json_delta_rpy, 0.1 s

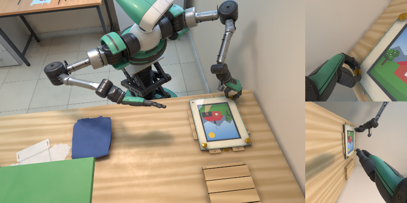R 497 -294 189, 76 -12 -64, 17 99 2, 30, tips 55 104 74, 27 144 97, 5 153 102, -18 145 97, -40 123 85. L 591 215 36, -1 2 -100, -75 -66 0, 14, tips 16 -33 123, 25 -61 125, 5 -62 125, -9 -41 57, -21 -40 52. Base. Camera 877 -461 922, -49 28 -82, 58 82 -6

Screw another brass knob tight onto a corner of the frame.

{"left": {"position": {"x": -0.6, "y": 0.7, "z": -0.1}, "rotation": {"roll": 0.4, "pitch": 0.0, "yaw": -2.0}, "grip": 0.00}}
